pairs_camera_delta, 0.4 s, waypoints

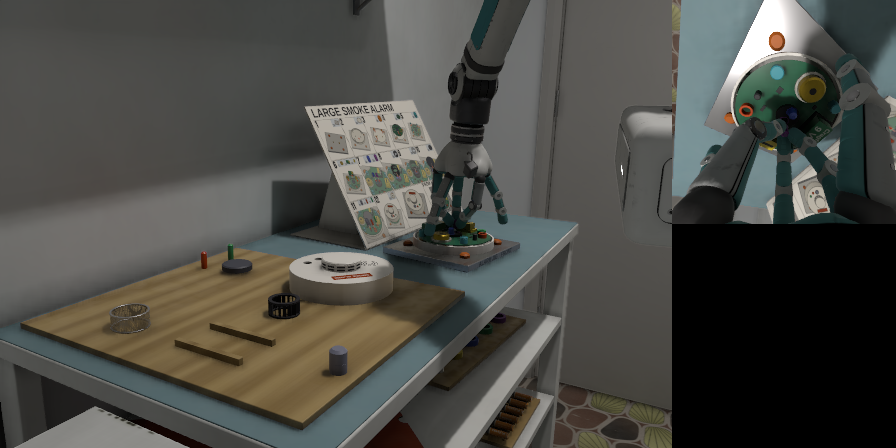R 229 -9 1171, -5 95 30, -52 -28 81, 6, tips 0 -9 147, 90 -29 145, 7 9 146, -7 9 146, -90 -29 145. Base. Camera 326, 0 -97 -23

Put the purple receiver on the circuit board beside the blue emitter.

position x=-1 y=+1 z=+0 rotation rx=+0.2 ry=+0.0 rz=-0.1 grip=-6 thumb thumb_x=+0 thumb_y=+9 thumb_z=-5 index index_x=+0 index_y=+0 index_z=+0 middle middle_x=-6 middle_y=-6 middle_z=-4 ring ring_x=+5 ring_y=-5 ring_z=-4 little little_x=+0 little_y=+0 little_z=+0 | base forward=+0 left=+0 turn_left=+0.0
